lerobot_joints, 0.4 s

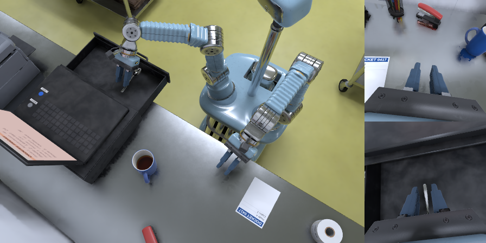R joints 112 -28 54 77 41 81 126, 459 -433 61, 59 1 -81, 2 -100 0, 29. L joints -100 25 -94 86 11 46 172, 553 108 89, 77 -15 -62, -19 -98 0, 25. Torso joints 246. Camera 804 149 1037, -31 -25 -92, -56 83 -4
{"right_j1.pos": 112.3, "right_j2.pos": -28.3, "right_j3.pos": 54.0, "right_j4.pos": 76.9, "right_j5.pos": 41.5, "right_j6.pos": 80.9, "right_j7.pos": 126.2, "right_grip.pos": 31, "left_j1.pos": -99.9, "left_j2.pos": 24.8, "left_j3.pos": -94.4, "left_j4.pos": 86.1, "left_j5.pos": 10.9, "left_j6.pos": 45.9, "left_j7.pos": 172.2, "left_grip.pos": 26, "t1.pos": 246.1}

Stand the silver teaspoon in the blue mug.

{"right_j1.pos": 116.7, "right_j2.pos": -25.1, "right_j3.pos": 65.9, "right_j4.pos": 72.9, "right_j5.pos": 29.8, "right_j6.pos": 82.3, "right_j7.pos": 134.4, "right_grip.pos": 30, "left_j1.pos": -99.9, "left_j2.pos": 24.8, "left_j3.pos": -94.4, "left_j4.pos": 86.0, "left_j5.pos": 10.9, "left_j6.pos": 45.9, "left_j7.pos": 172.2, "left_grip.pos": 26, "t1.pos": 246.0}
